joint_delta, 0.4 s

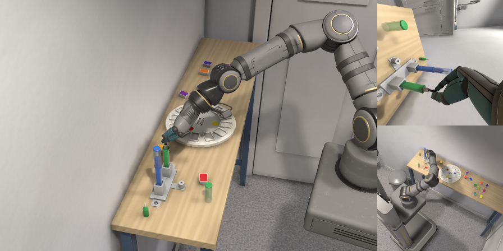R joints 52 52 80 108 -41 16 -69, 556 173 138, 67 6 -74, -1 100 7, 0, tips 13 31 104, 13 49 105, 5 37 58. Torso joints 519. Base. Camera 165 925 837, 31 -72 -61, -92 -39 -1

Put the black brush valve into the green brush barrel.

R498500494504498493501501t501504499i501497499m500500500 B500500500
